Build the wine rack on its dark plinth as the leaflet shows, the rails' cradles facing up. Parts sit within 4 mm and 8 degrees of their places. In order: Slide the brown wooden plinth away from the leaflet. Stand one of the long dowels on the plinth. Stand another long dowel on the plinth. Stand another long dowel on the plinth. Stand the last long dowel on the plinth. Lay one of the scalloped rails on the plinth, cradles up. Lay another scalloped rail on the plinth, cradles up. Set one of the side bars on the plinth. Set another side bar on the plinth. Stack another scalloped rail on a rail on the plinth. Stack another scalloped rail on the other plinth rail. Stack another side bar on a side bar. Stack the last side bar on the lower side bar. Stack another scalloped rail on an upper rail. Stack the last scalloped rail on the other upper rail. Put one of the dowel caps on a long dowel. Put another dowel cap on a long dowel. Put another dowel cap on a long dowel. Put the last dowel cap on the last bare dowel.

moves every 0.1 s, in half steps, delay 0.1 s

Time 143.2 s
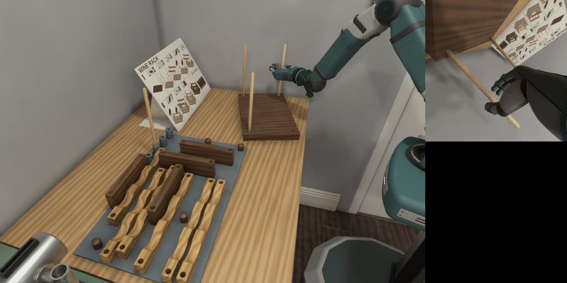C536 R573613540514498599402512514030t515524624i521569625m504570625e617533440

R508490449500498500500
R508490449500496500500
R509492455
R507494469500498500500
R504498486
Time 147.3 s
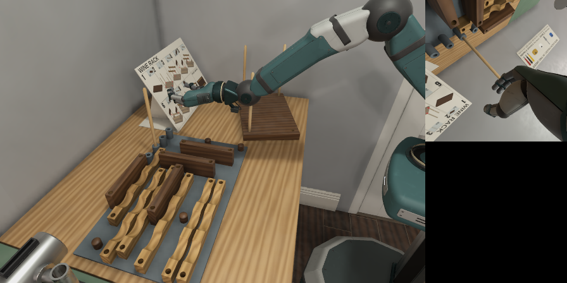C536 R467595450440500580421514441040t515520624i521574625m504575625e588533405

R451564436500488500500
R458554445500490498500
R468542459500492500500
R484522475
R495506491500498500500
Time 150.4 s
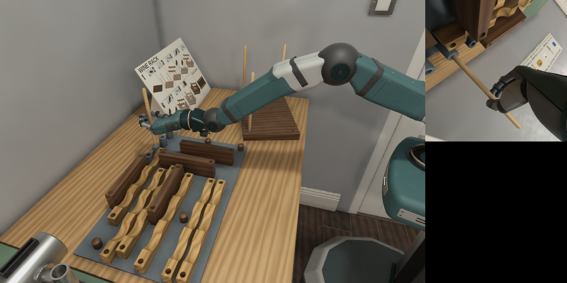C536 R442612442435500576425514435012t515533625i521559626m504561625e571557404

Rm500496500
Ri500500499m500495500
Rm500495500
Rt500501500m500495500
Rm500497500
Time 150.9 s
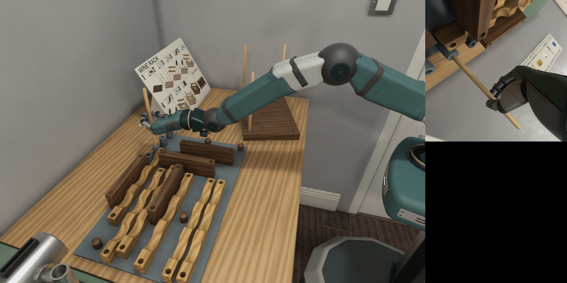C536 R442612442435500576425514435011t515531625i521558625m504555626e571557404

Rt500507498i500497499m500499499
Rt501513496i499494498m500498498
Rt501515495i499492497m500497497
Rt501513496m500495497
hold
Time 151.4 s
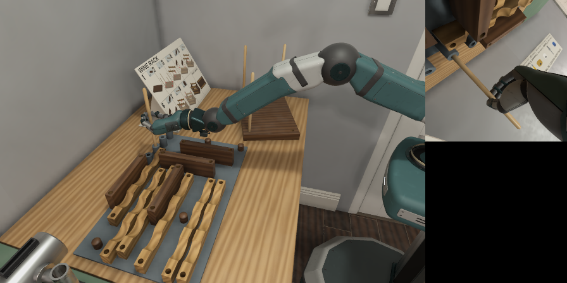C536 R442612442435500576425514435007t515534624i521557625m504555625e571557404

hold
R500474500
R500450500
R500436498
R501438492
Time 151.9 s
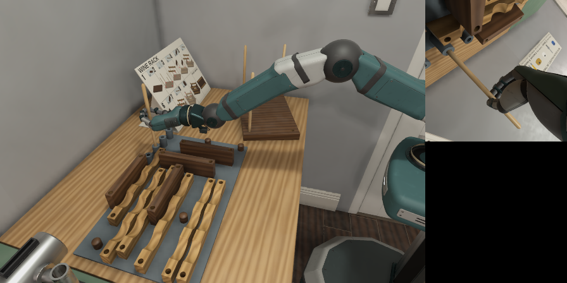C536 R442607442435500576425514435007t515534624i521557625m504555625e572555404

R504442472500496500500
R508448449500494500500
R511456429500490500500
R515464415500488500500
R518466410500488500500
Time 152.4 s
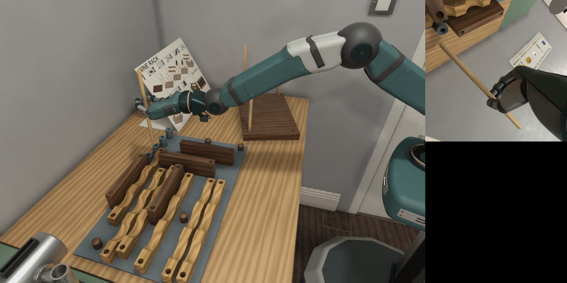C536 R443592431431500572428514432007t515534624i521557625m504555625e577544399

R520466408500488500500
R522466410500488500500
R526464411500488500500
R528464411500488500500
R530466411500486500500
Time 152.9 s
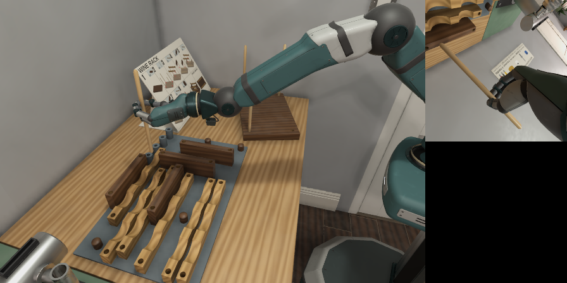C536 R450582404422500563438514423007t515534624i521557625m504555625e587532389

R531466414500486500500t500511497
R533466418500488500500
R529470432500490500500
R522478449500492500500
R512490472
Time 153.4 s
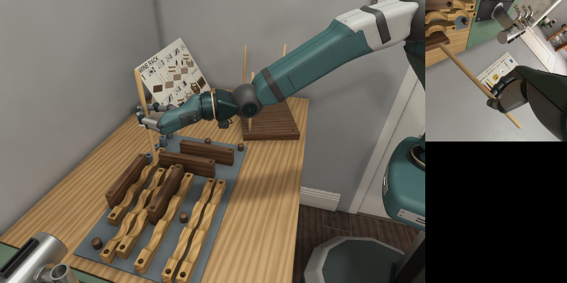C536 R458574383416500554447514417007t515534624i521557625m504555625e596525384

R503496490
hold
hold
R501516492500498500500
R500532484498498498500
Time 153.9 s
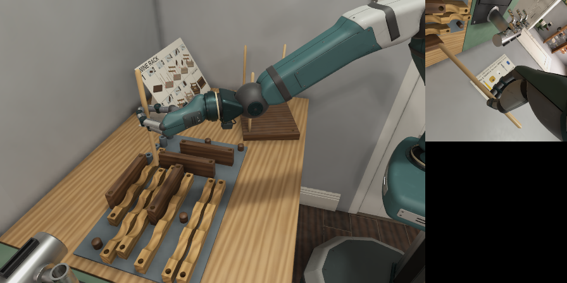C536 R459573381415500553448514416007t515534624i521557625m504555625e596525384

R501536482496498497500
R502530484496498499500
R501516492
hold
R500500500
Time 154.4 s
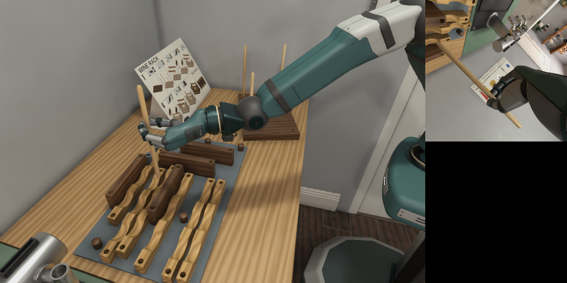C536 R459580377414502551449513415007t515534624i521557625m504555625e594527382

hold
hold
B497500495
B491500486
B485500475
R502498500 B479501465
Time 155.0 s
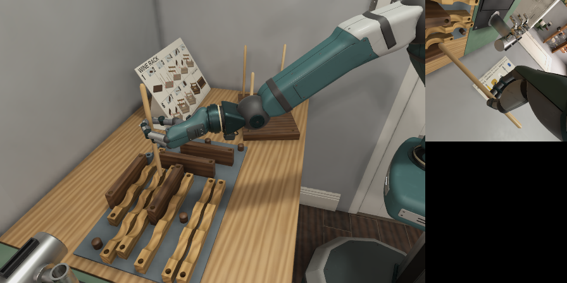C536 R461581381416502554447513416007t515534624i521557625m504555625e595527382

R502500502 B474501455
R502500502 B469502448
R502498500 B464502441
B460502434
R502498500 B457503429
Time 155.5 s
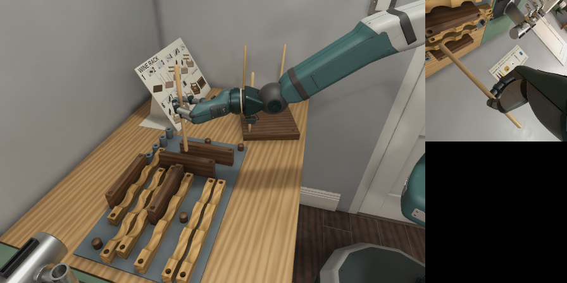C536 R480580412429502571430513430007t515534624i521557625m504555625e612527384

B455503424
R500500502 B453503422
B452504421
B452504420
B453504423
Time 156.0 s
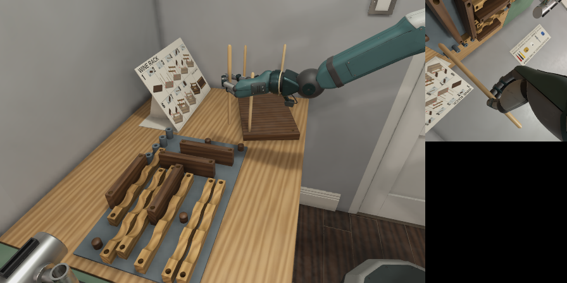C536 R513580443451502587414513451007t515534624i521557625m504555625e630527382

B455503426
B458503430
B461503434
B464503441
R500500500 B468502450
